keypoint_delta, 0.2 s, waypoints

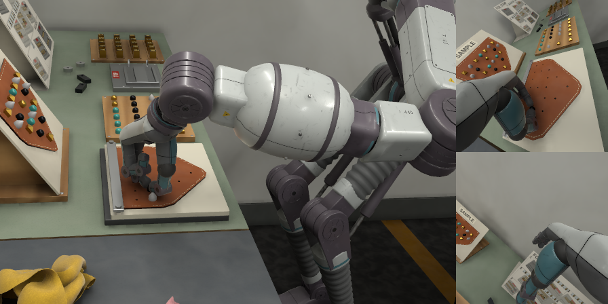R -387 157 1516, 0 100 0, -91 0 -41, 119, tips 21 -14 152, 30 130 154, 6 130 155. L -97 553 1012, 3 100 -3, 73 -5 -69, 0, tips 24 -42 133, 27 -70 136, 9 -55 79. Camera 1357, 3 42 91, 100 -8 0

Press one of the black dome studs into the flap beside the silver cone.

R500500500 L500486502502500497496500503t500501500i500499500m500500500
